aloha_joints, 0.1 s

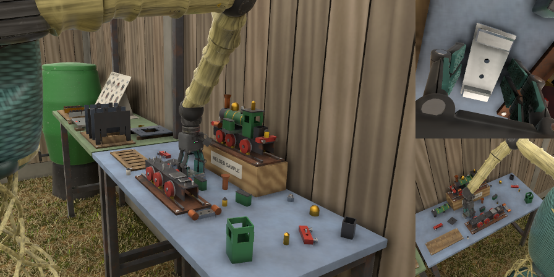R joints 100 11 39 92 -77 -42 -14, 727 0 20, 0 0 -100, -99 11 0, 66. Torso joints 792. Base. Camera -166 -903 484, 71 65 -26, 68 -73 2
[1.751, 0.185, 0.685, 1.599, -1.337, -0.730, -0.236, 0.59, 0.792, 0.000, 0.000, 0.000]

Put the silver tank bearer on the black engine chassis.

[1.751, 0.186, 0.685, 1.599, -1.336, -0.730, -0.238, 0.35, 0.792, 0.000, 0.000, 0.000]
